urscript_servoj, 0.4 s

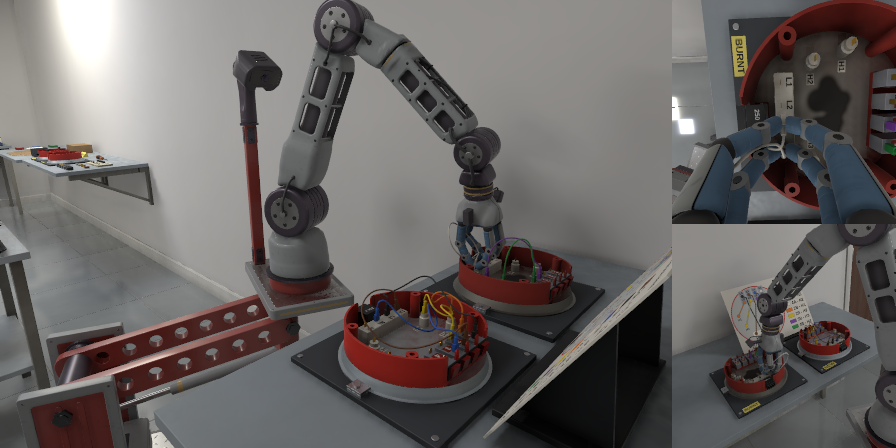R joints 46 13 124 15 40 11, 653 -283 65, 17 7 -98, 37 -93 0, 0, tips 20 -8 143, 18 7 145, -18 7 149, -18 -10 149. Torso joints 285. Base. Camera 22 -1037 414, 34 90 -27, 93 -36 -2
servoj([0.7945, 0.2317, 2.1597, 0.2657, 0.6986, 0.1929])
rq_move(255)
set_thumb([0.020, -0.008, 0.143])
set_index([0.018, 0.007, 0.145])
set_middle([-0.018, 0.007, 0.149])
set_ring([-0.018, -0.010, 0.149])
set_torso([0.285])
set_base([0.000, 0.000, 0.0000])

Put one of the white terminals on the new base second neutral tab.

servoj([0.7996, 0.2394, 2.1679, 0.2824, 0.6883, 0.1734])
set_thumb([0.019, 0.026, 0.117])
set_index([0.018, -0.043, 0.097])
set_middle([-0.018, 0.012, 0.147])
set_ring([-0.018, -0.012, 0.147])
set_base([0.000, 0.000, -0.0002])
